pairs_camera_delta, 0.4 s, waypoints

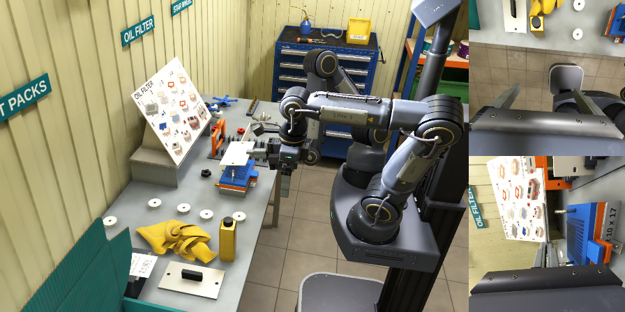R 58 -10 1467, -96 -2 29, 13 85 51, 3. L 144 63 1073, -1 84 54, 24 -52 82, 110. Base. Camera 918, 2 -84 -54

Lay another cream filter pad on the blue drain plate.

R: position x=+0 y=+21 z=+4 rotation rx=+0.9 ry=-3.0 rz=+3.7 grip=-3 | L: position x=+0 y=-1 z=+1 | base forward=+0 left=+1 turn_left=+0.0
